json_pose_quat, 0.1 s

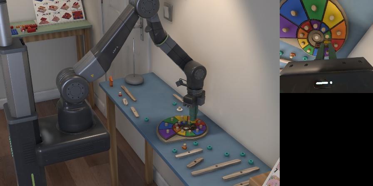R 574 -94 60, 0 0 -100, 88 47 -1, 11. Base. Camera -278 -1510 981, 35 83 -44, 92 -39 -2
{"arm": {"position": [0.574, -0.094, 0.060], "rotation": [0.000, -0.516, -0.856, 0.003], "gripper": 0.011}, "base": [0.000, 0.000, 0.000]}

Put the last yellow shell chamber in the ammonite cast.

{"arm": {"position": [0.574, -0.094, 0.057], "gripper": 0.000}}
